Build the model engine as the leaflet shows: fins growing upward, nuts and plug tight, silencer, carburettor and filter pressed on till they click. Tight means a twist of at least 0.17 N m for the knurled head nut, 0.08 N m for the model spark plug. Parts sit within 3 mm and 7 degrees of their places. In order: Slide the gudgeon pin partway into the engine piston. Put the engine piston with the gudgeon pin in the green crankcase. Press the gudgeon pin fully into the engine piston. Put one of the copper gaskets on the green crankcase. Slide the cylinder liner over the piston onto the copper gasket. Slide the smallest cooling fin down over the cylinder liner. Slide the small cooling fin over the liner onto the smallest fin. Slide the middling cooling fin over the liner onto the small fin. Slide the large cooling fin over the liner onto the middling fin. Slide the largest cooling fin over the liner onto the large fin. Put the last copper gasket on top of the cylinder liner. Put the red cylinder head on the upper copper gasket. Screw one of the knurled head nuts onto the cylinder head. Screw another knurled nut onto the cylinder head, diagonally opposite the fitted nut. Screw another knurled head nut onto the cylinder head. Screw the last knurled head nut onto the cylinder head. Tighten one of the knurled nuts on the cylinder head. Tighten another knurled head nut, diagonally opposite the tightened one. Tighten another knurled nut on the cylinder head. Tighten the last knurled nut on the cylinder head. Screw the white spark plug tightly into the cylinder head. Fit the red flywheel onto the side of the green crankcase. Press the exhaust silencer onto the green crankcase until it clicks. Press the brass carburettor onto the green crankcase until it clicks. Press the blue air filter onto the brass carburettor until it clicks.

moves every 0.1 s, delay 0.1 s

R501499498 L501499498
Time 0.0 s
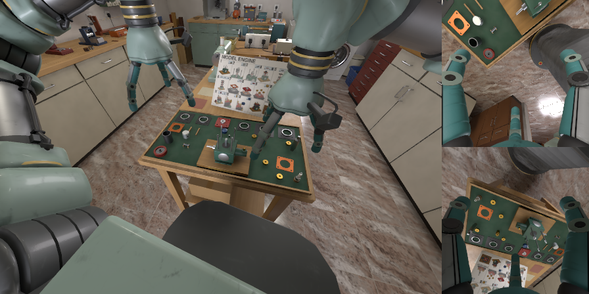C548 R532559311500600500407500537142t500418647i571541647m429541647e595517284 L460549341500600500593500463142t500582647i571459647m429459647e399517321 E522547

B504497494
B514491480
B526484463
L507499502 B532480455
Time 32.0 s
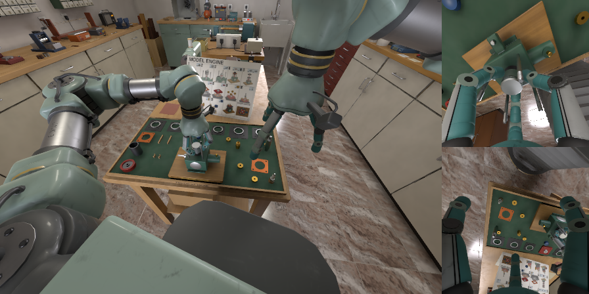C548 R532559311500600500407500537142t500418647i571541647m429541647e594517284 L476601342500600500599500488038t500521646i526485647m474486647e407547333 E522547

Lt500507500i501500500m500499499
Li497502500m502501500
hold
L501493498t500501500i498501500
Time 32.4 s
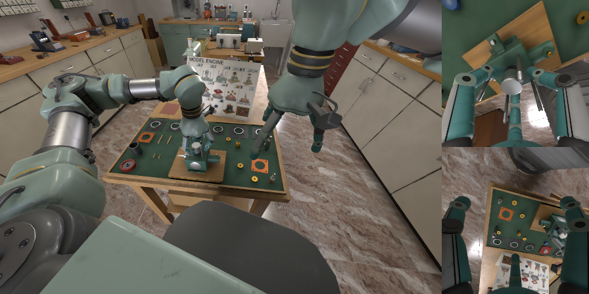C548 R532559311500600500407500537142t500418647i571541647m429541647e594517284 L476601342500600500599500488043t500528646i526485647m474485647e407547333 E522547

L501484498
L501471498
L500461499
L499459500t500509500i507496500m493495500
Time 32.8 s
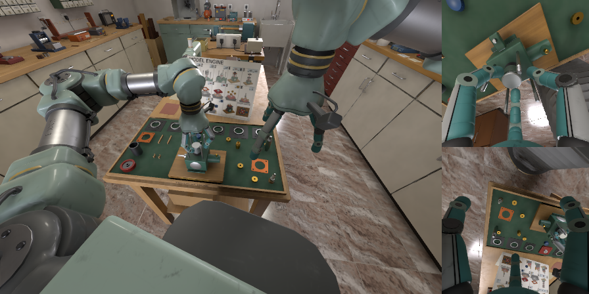C548 R532559311500600500407500537142t500418647i571541647m429541647e594517284 L477596342500600500599500488042t500529646i525485647m475486647e407544333 E522547

L496465501t500517500i515491500m485491500
L488474505t500523500i520488500m480488500
L477482511
L464488519
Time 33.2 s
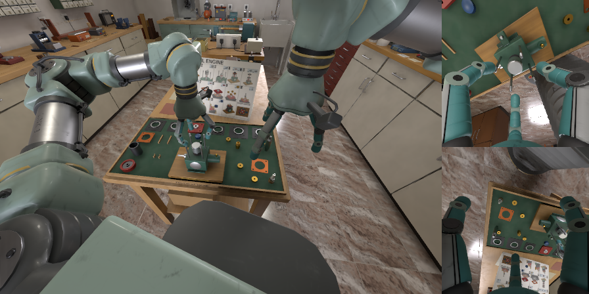C548 R532559311500600500407500537142t500418647i571541647m429541647e594517284 L473584344500600500599500488085t500551646i543475647m457475647e405537331 E522547

L453493525
L446500529
L443508531
L443516531
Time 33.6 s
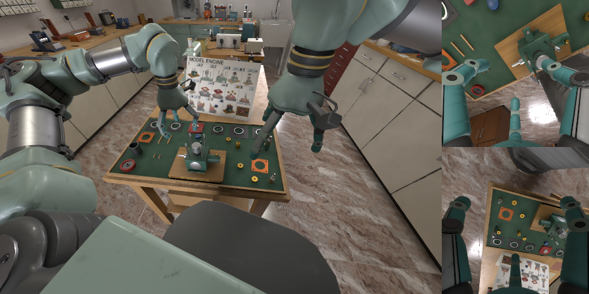C548 R532559311500600500407500537142t500418647i571541647m429541647e594517284 L459583352501600499599499488091t500554646i546473647m454473647e397537326 E522547

L444523530
L445527529
L446530529
L446531528
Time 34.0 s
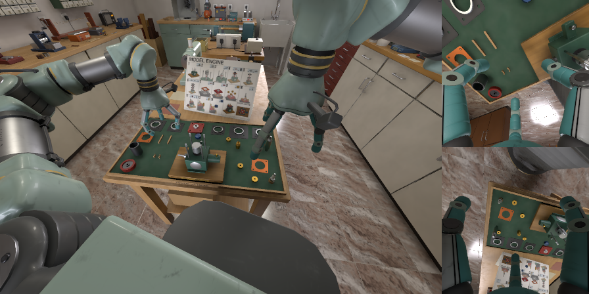C548 R532559311500600500407500537142t500418647i571541647m429541647e595517284 L440591363501600499599499488091t500554646i546473647m454473647e388541318 E522547

L446531529
L446531528
L447530529
L449529528
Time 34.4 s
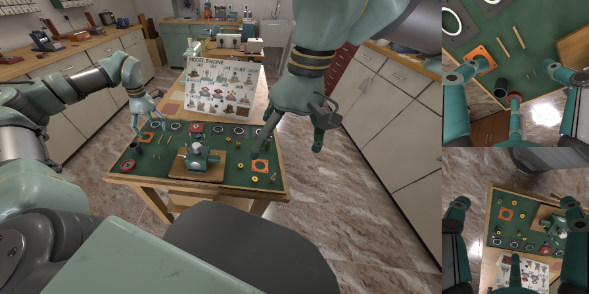C548 R532559311500600500407500537142t500418647i571541647m429541647e595517284 L422603373501600499599499488091t500554646i546473647m454473647e383545315 E522547

L452529526
L459526521
L469521516
L480513510
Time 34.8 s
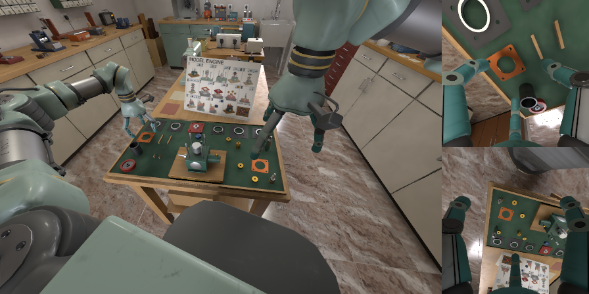C548 R532559311500600500407500537142t500418647i571541647m429541647e595517284 L406613382501600499599499488091t500554646i546473647m454473647e383549315 E522547

hold
hold
hold
hold
L500507498
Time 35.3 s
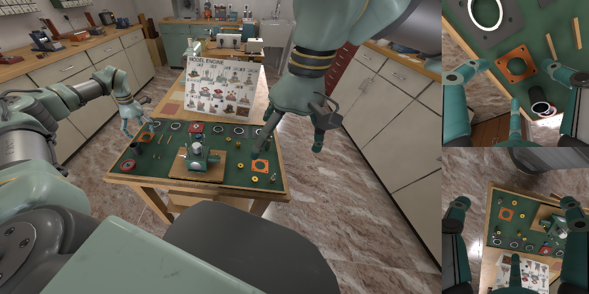C548 R532559311500600500407500537142t500418647i571541647m429541647e595517284 L403615384500600500599500488091t500554646i546473647m454473647e384550316 E522547

L500515499
L500522499
L501522500501501500500
L501520499
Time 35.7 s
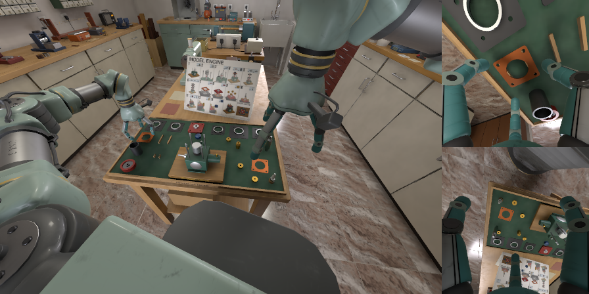C548 R532559311500600500407500537142t500418647i571541647m429541647e595517284 L402620384500600499599500488091t500554646i546473647m454473647e384552316 E522547

L501516498
L501510498
hold
hold
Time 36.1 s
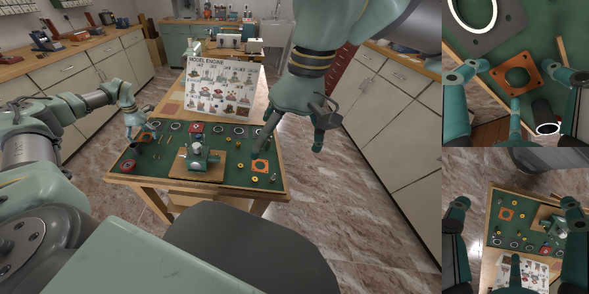C548 R532559311500600500407500537142t500418647i571541647m429541647e595517284 L403626384500600500599500487091t500554646i546473647m454473647e385554316 E522547

Lt500495500i497502500m503502500
Li496503500m504503500
Lt500495500i496503500
Lt500495500i496503500m504503500
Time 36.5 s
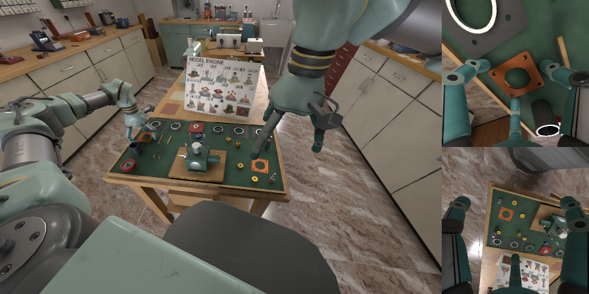C548 R532559311500600500407500537142t500418647i571541647m429541647e595517284 L402626384500600500599500487085t500550646i544475647m455474647e385554317 E522547

Lt500495500i496502500m504502500
Lt500495500i496502500m504502500
Lt500495500i496502500m504502500
Lt500500501i499500500m501500500
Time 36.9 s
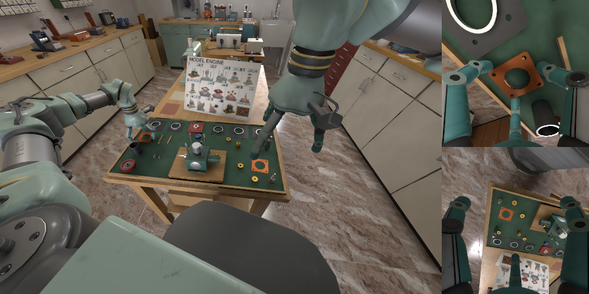C548 R532559311500600500407500537142t500418647i571541647m429541647e595517284 L402626384500600500599500487079t500545646i541476647m457475647e385554317 E522547

Lt500498500i495503500m505503500
Li495503499
Lt500496499m506503499
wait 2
L501494499i495502500
L502489498t500498500
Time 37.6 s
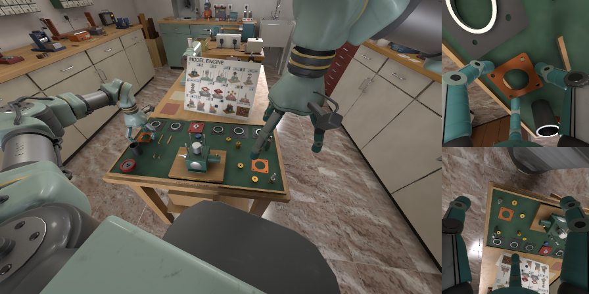C548 R532559311500600500407500537142t500418647i571541647m429541647e595517284 L403626384500600500599500487075t500543646i540478646m458476646e385554316 E522547

L505481496m505502500
L510474493
L520464488
L529457482
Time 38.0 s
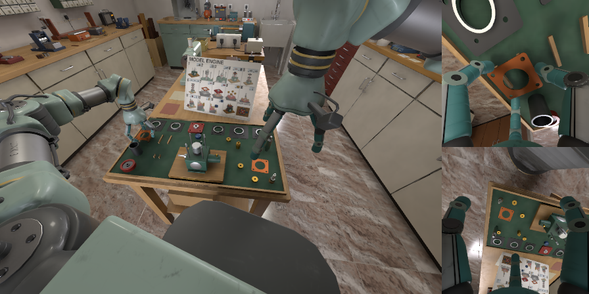C548 R532559311500600500407500537142t500418647i571541647m429541647e595517284 L404621383500600500599500487075t500542647i540478647m458476646e384552315 E522547

L539455476i494501500
L545458472
L550462470i494501499
L552465469
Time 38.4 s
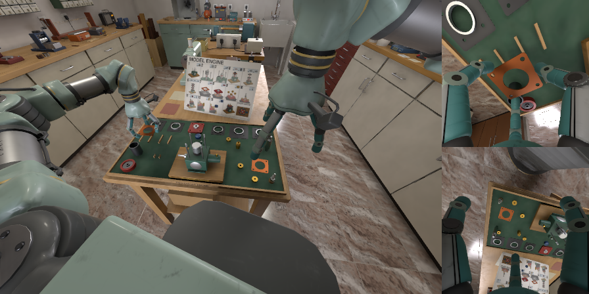C548 R532559311500600500407500537142t500418647i571541647m429541647e595517284 L417607375500600501599500487075t500542647i540477647m457476646e382548314 E522547

L554466468
L554466468m506501500e513485512
L553466468
L553466468
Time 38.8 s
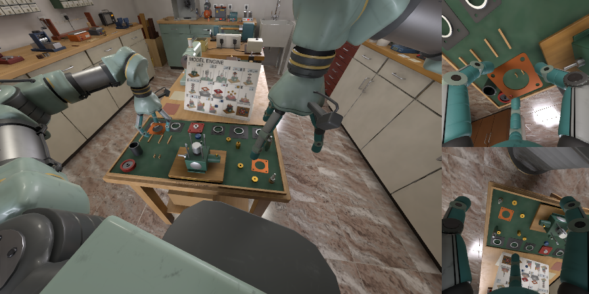C548 R532559311500600500407500537142t500418647i571541647m429541647e595517284 L435596365500600501599500487075t500542647i540477647m457476646e384545315 E522547

L552466468
L552468469
L552475469
L552486469
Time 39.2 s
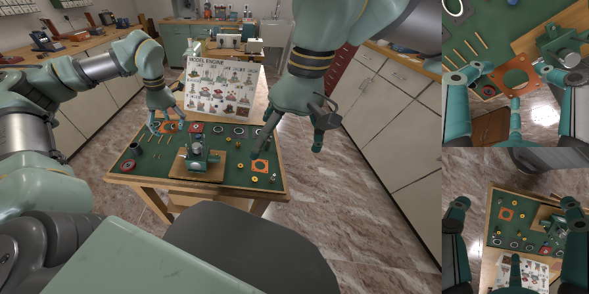C548 R532559311500600500407500537142t500418647i571541647m429541647e595517284 L452586355500600501599500487075t500542647i540477646m457476647e390539321 E522547

L552497469
L549504470
L540508475
L530507482
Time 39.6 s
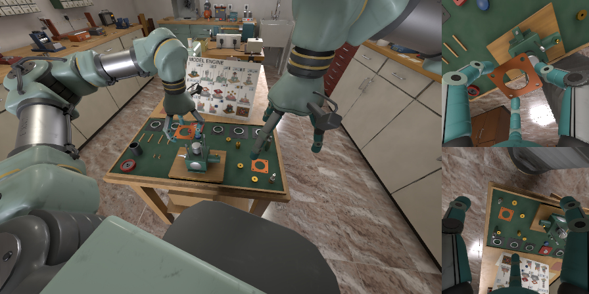C548 R532559311500600500407500537142t500418647i571541647m429541647e594517284 L470585344500600501599501487075t500542647i540477646m457476647e403537330 E522547

L517505489t500499500
hold
hold
hold
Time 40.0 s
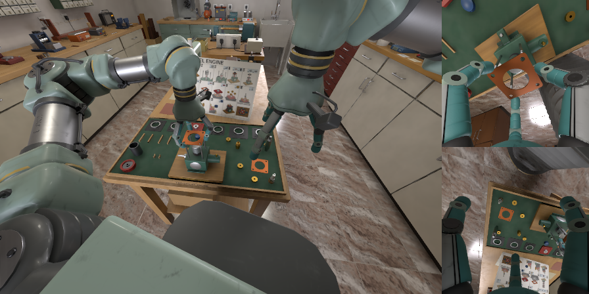C548 R532559311500600500407500537142t500418647i571541647m429541647e594517284 L474587342500600500599500487075t500543647i540477646m457476647e406538331 E522547

hold
L501500500
L502503501
L502505501500501500500
L501506500
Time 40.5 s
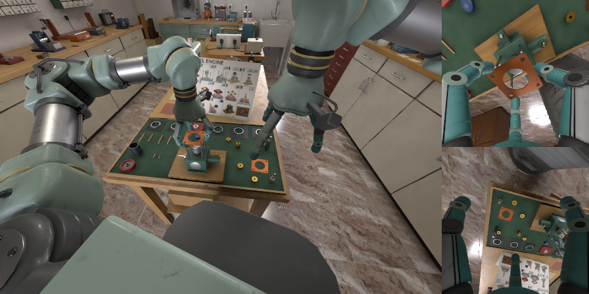C548 R532559311500600500407500537142t500418647i571541647m429541647e594517284 L475588342500600500599500487075t500543647i540477646m457476647e406539332 E522547

L501505499
L500505499
hold
hold
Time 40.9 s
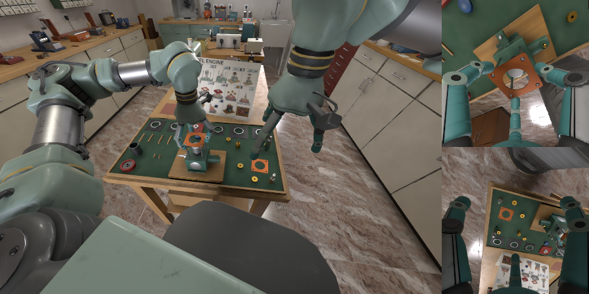C548 R532559311500600500407500537142t500418647i571541647m429541647e594517284 L475590343500600500599500486075t500543647i540477646m457476647e406540332 E522547

hold
hold
L501505498
L501513498
L501520498
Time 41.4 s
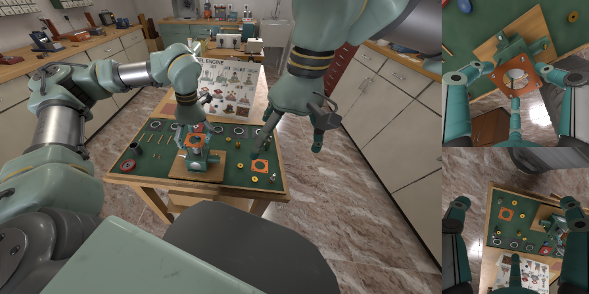C548 R532559311500600500407500537142t500418647i571541647m429541647e594517284 L475592343500600500599500486075t500543647i540477646m457476647e406541332 E522547

L500523499
L500524499
L500524499
L500520498500500500500
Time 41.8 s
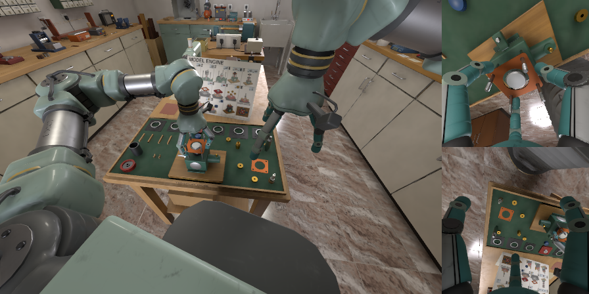C548 R532559311500600500407500537142t500418647i571541647m429541647e594517284 L475599343500600500599500486075t500543647i540477646m457476647e406545332 E522547

L500515498
L500511499
L501509499t500499500i496501500m505501500
Lt500499500i499500500m502500500
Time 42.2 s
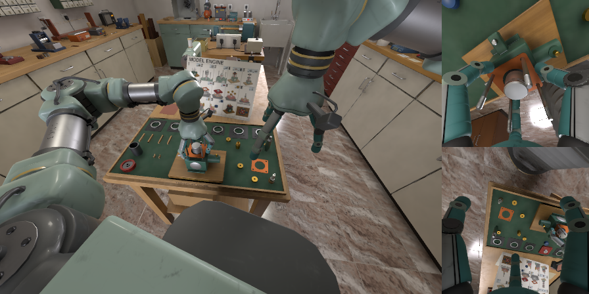C548 R532559311500600500407500537142t500418647i571541647m429541647e594517284 L475605343500600500599500486075t500543647i540477647m457476647e405548332 E522547

Lt500501500i501500500m499500500
Lt500502500i502499500m498499500
Lt500504500i503498500m497498500
Lt500505500i504498500m496497500
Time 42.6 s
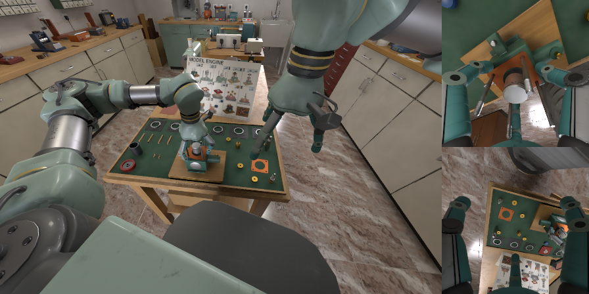C548 R532559311500600500407500537142t500418647i571541647m429541647e594517284 L475606343500600500599500486078t500544647i541476647m456475647e406549332 E522547

Lt500509500i506496500m493495500
L500499498i504498500
Lt500505500m499500500
Lm503502500
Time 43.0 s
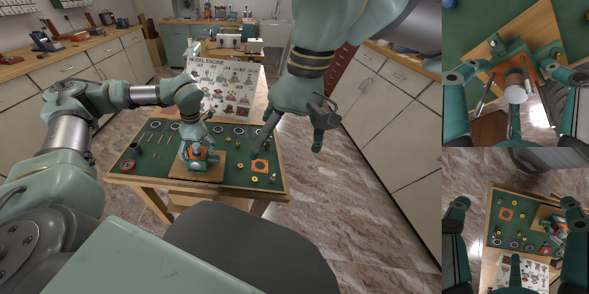C548 R532559311500600500407500537142t500418647i571541647m429541647e594517284 L475606343500600500599500486094t500553647i547473647m450471647e405549332 E522547

hold
hold
L501489499
L501477499
L501461499
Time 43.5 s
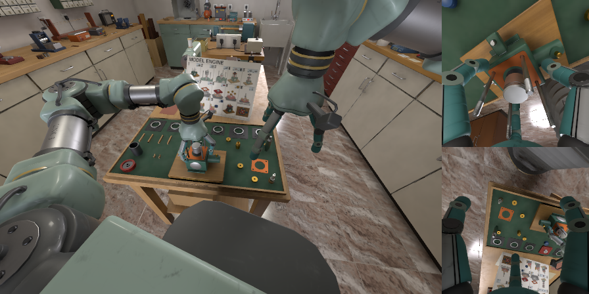C548 R532559311500600500407500537142t500418647i571541647m429541647e594517284 L475605343500600500599500486092t500554647i547473647m453473647e406548332 E522547

L500452499
L500452499
L498459499t500497500i496502500m503502500
L490470501t500489500i489506500m510506500
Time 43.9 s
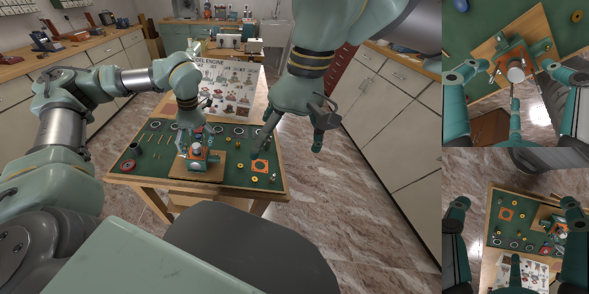C548 R532559311500600500407500537142t500418647i571541647m429541647e594517284 L475591343500600500599500486091t500554647i547473647m453473647e406540332 E522547

L480479504t500489500m510506500
L463488507t500489500i490506500m510506500
L450494510t500498499i496502499m503502499
L439501513500501500500t500496499i495503499m505503499
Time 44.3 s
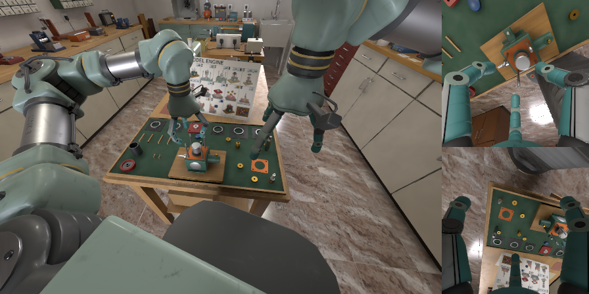C548 R532559311500600500407500537142t500418647i571541647m429541647e594517284 L467584345500600500599500486066t500541647i535480647m464479647e398537326 E522547

L435508514t500499500i499500500m501500500
L435515514t500496500i496502500m504502500
L436521514500501501500i499500501m502501501
L437525514i497502500m503502500
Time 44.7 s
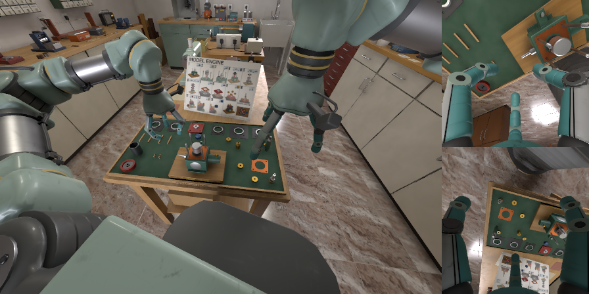C548 R532559311500600500407500537142t500418647i571541647m429541647e595517284 L448586349501600500599499485061t500539646i533481646m466481646e387540317 E522547

L437526514t500497499i496503499m504502499
L437527513t500500501i501500500m499500500
L437526513501501500500m499499500
L440525513t500501501
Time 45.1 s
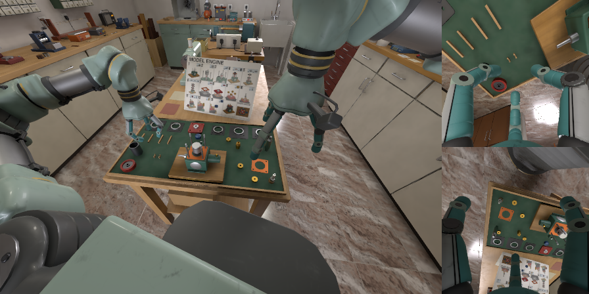C548 R532559311500600500407500537142t500418647i571541647m429541647e595517284 L424597355500600499599500485055t500537646i530483646m469482646e374547304 E522547

L444523512
L456518509500501501500
L468513506
L482506503
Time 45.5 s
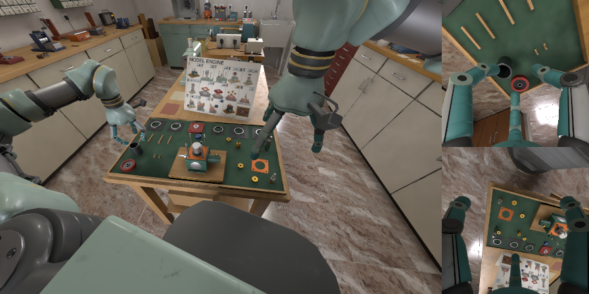C548 R532559311500600500407500537142t500418647i571541647m429541647e595517284 L408604359501600500599499484057t500537647i532482646m468481646e371549299 E522547

hold
hold
hold
hold
L501506499
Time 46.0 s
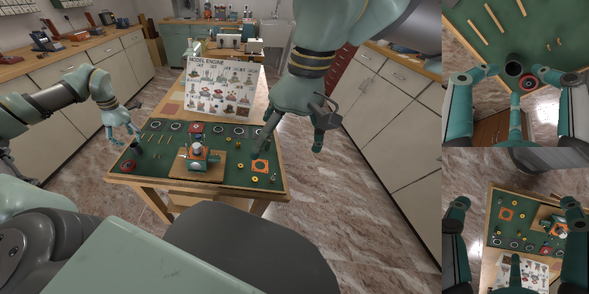C548 R532559311500600500407500537142t500418647i571541647m429541647e595517284 L403606360500600499599500483058t500537647i532482646m468481646e370550298 E522547

L502515499501500500500
L502522499
L502522499
L501520499
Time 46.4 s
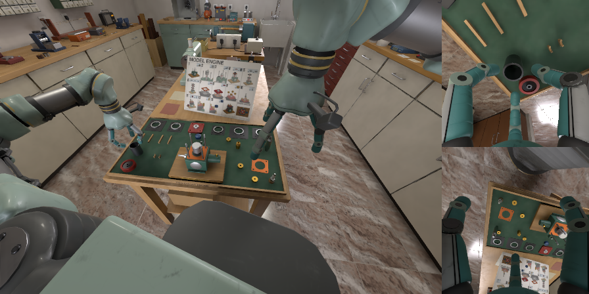C548 R532559311500600500407500537142t500418647i571541647m429541647e595517284 L403610360500600500599500483058t500537647i532482646m468481646e370550298 E522547

L501516499
L500510499
hold
hold
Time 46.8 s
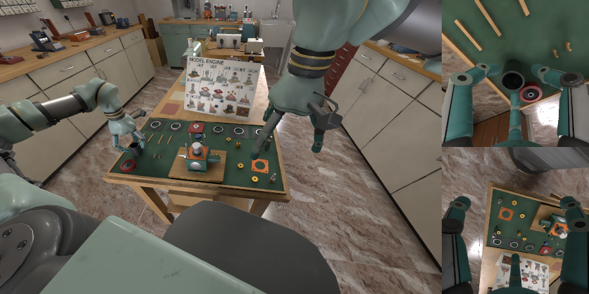C548 R532559311500600500407500537142t500418647i571541647m429541647e595517284 L403617360500600500599500483058t500537647i532482646m468481646e370551298 E522547

Lt500495499i496502500m503502500
Lt500494499m504502500
Lt500495500i496502500m504502500
Lt500496500i496502500m504502500
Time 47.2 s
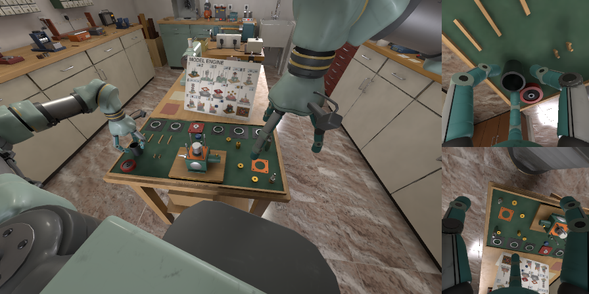C548 R532559311500600500407500537142t500418647i571541647m429541647e595517284 L403617360500600500599500483051t500533646i530483646m471483646e370551298 E522547

Lt500496500i496502500m503502500
Lt500495500i496502500m503503500
Lt500496500i496502500m499500500
Lt500496500i501500500
